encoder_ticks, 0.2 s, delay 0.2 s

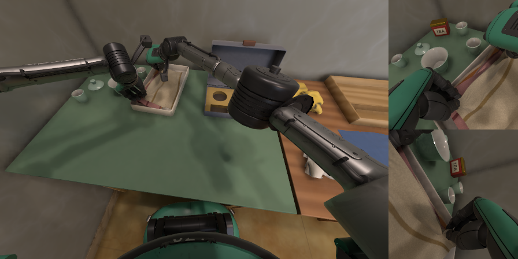R joints 91 -10 -77 25 80 -31 -53, 766 113 53, 55 -5 -83, 29 95 13, 0, tips 15 43 124, 20 55 126, 3 52 124, -13 52 122, -29 54 110. L joints 103 46 -99 107 52 -80 125, 597 165 54, 18 -27 -95, -62 -78 11, 0, tips 16 -46 123, 23 -56 127, 5 -44 121, -13 -52 122, -29 -54 110. Torso joints 157. Base. Head -4 44. Camera 181 -6 422, 53 -5 -85, -7 -100 2
3082,1935,1170,2337,2958,1697,1449,0,15,43,124,20,55,126,3,52,124,-13,52,122,-29,54,110,3224,2576,919,3261,2634,1133,3468,0,16,-46,123,23,-56,127,5,-44,121,-13,-52,122,-29,-54,110,157,0,0,2048,2003,2549

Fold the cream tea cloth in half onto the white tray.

3076,1927,1186,2328,2969,1719,1435,33,15,23,125,21,70,126,4,70,125,-13,70,121,-27,72,109,3232,2564,910,3251,2625,1103,3452,33,14,-23,124,21,-70,125,4,-70,125,-12,-70,121,-28,-72,109,157,0,0,2048,2005,2548
